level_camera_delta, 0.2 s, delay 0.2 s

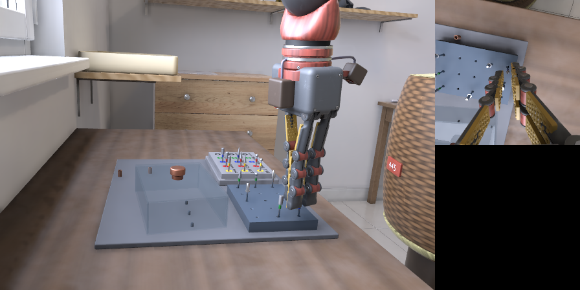R 126 186 496, 5 100 6, 40 3 -91, 13. Camera 251, 1 24 97, 100 -6 0

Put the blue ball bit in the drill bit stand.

R500504499500500500487
